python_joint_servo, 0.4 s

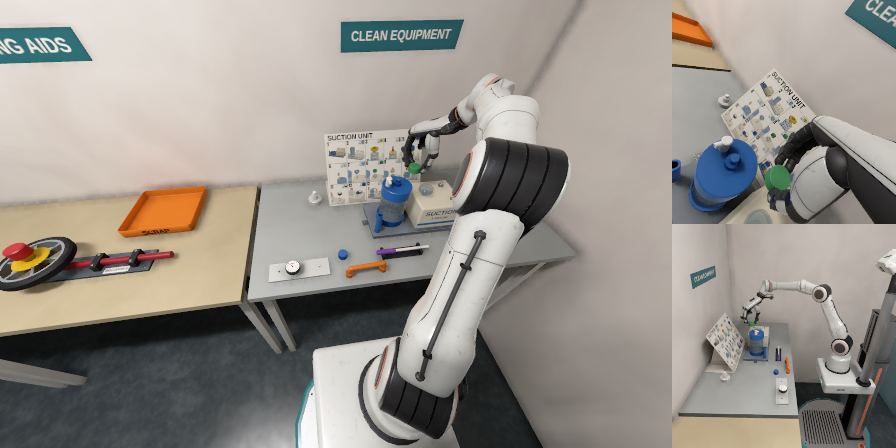R joints 32 25 73 14 76 -90, 683 -240 237, 1 0 -100, 90 44 1, 36, tips 21 35 176, 33 92 178, 9 92 178, -15 61 80, -31 59 73. Torso joints 465. Base. Camera 21 144 691, 67 -9 -74, -14 -99 0
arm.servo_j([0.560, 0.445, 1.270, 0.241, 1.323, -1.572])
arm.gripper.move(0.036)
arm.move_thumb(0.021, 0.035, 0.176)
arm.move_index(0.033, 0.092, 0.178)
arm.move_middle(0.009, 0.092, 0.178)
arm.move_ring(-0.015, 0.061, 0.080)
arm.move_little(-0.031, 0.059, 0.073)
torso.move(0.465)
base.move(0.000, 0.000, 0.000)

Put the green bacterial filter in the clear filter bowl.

arm.servo_j([0.661, 0.464, 1.322, 0.264, 1.377, -1.780])
arm.gripper.move(0.021)
arm.move_thumb(0.022, 0.048, 0.174)
arm.move_index(0.032, 0.085, 0.176)
arm.move_middle(0.009, 0.086, 0.176)
arm.move_ring(-0.015, 0.061, 0.079)
